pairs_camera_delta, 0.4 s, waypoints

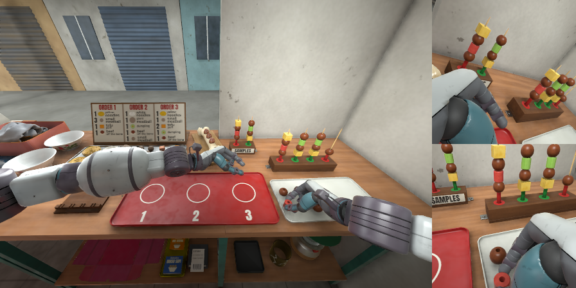R 273 215 531, -43 57 69, 50 -49 72, 8, tips 22 36 153, 24 75 155, 9 54 91. L 96 93 580, 87 49 6, -23 52 -82, 16, tips 21 -32 153, 23 -83 155, 8 -54 92. Base. Head 10 34. Camera 508, 0 -83 -56

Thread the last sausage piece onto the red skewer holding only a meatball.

R: position x=+0 y=-7 z=-4 rotation rx=-0.3 ry=+0.6 rz=-0.1 grip=-8 thumb thumb_x=+2 thumb_y=+19 thumb_z=-5 index index_x=+3 index_y=-17 index_z=-6 middle middle_x=+0 middle_y=-1 middle_z=-6 | L: position x=+0 y=+0 z=+0 grip=+1 thumb thumb_x=+0 thumb_y=+0 thumb_z=+0 index index_x=+0 index_y=+1 index_z=+0 middle middle_x=+0 middle_y=+0 middle_z=+0 | base forward=-1 left=+0 turn_left=+0.0
